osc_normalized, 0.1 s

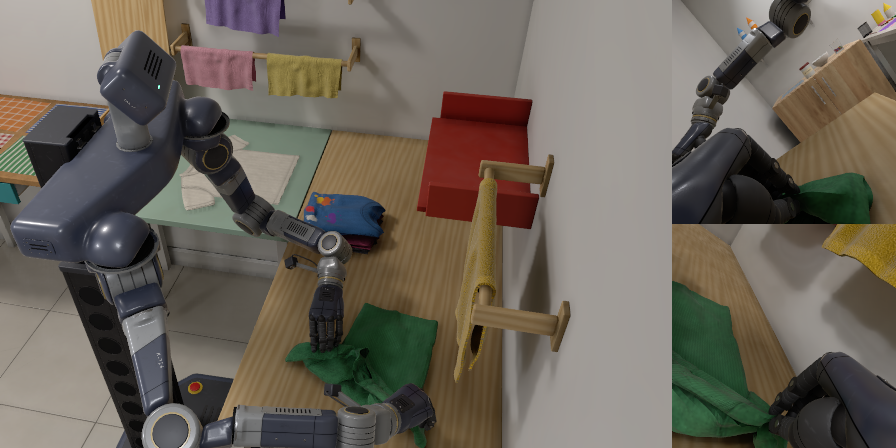R 616 -215 875, 20 26 -94, 57 75 33, 0, tips 16 43 125, 22 55 126, 3 51 125, -13 47 121, -28 49 109. L 392 -53 849, 2 -51 -86, -3 86 -51, 0, tips 14 -38 125, 21 -50 126, 2 -48 125, -13 -47 121, -27 -49 109. Base. Camera 591 -945 1982, -13 75 -64, 99 17 0

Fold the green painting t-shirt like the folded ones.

[-0.003, -0.005, 0.044, -0.011, 0.010, 0.016, 1.00, 0.000, 0.000, 0.000, 0.000, 0.000, 0.000, 0.000, 0.000, 0.000, 0.000, 0.000, 0.000, 0.000, 0.000, 0.000, -0.018, -0.018, 0.059, 0.053, -0.002, 0.038, 1.00, 0.000, 0.000, 0.000, 0.000, 0.000, 0.000, 0.000, 0.000, 0.000, 0.000, 0.000, 0.000, 0.000, 0.000, 0.000, 0.000, 0.000, 0.000]
